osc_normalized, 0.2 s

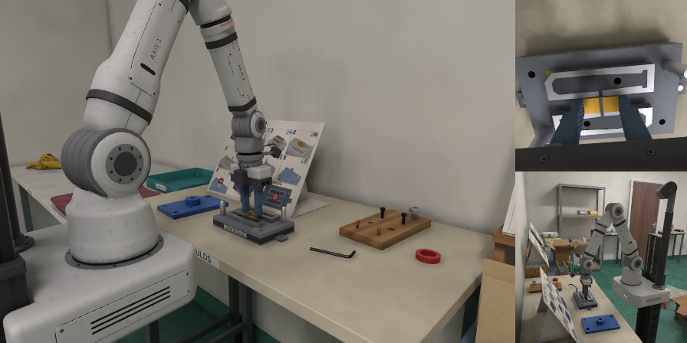R 435 21 52, 1 -2 -100, -7 -100 2, 39. Camera -190 -587 344, 71 67 -21, 68 -73 -2

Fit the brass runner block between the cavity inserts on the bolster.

[0.000, -0.003, -0.009, 0.008, 0.000, 0.000, 0.46]
